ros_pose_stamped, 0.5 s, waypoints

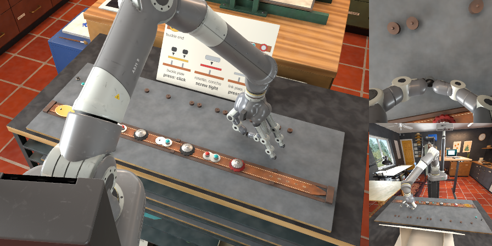R 489 -386 40, 0 0 -100, -56 -83 0, 7, tips 0 -17 158, 30 111 167, 0 13 160, -30 112 167. Base. Camera -344 -231 958, 69 5 -73, 7 -100 1
pose: {position: {x: 0.4891, y: -0.3861, z: 0.0399}, orientation: {x: 0.956, y: -0.293, z: 0.001, w: 0.002}}
gripper: {position: 0.0073}
thumb: {thumb_x: 0.0000, thumb_y: -0.0172, thumb_z: 0.1579}
index: {index_x: 0.0303, index_y: 0.1111, index_z: 0.1674}
middle: {middle_x: 0.0000, middle_y: 0.0134, middle_z: 0.1601}
ring: {ring_x: -0.0303, ring_y: 0.1124, ring_z: 0.1670}
base: {forward: 0.0000, left: 0.0000, turn_left: 0.000}

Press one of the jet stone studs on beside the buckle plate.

pose: {position: {x: 0.4975, y: -0.3185, z: 0.0732}, orientation: {x: 0.984, y: -0.176, z: 0.002, w: 0.000}}
gripper: {position: 0.0000}
thumb: {thumb_x: 0.0000, thumb_y: -0.0112, thumb_z: 0.1548}
index: {index_x: 0.0303, index_y: 0.0983, index_z: 0.1751}
middle: {middle_x: 0.0000, middle_y: 0.0039, middle_z: 0.1551}
ring: {ring_x: -0.0303, ring_y: 0.1029, ring_z: 0.1726}
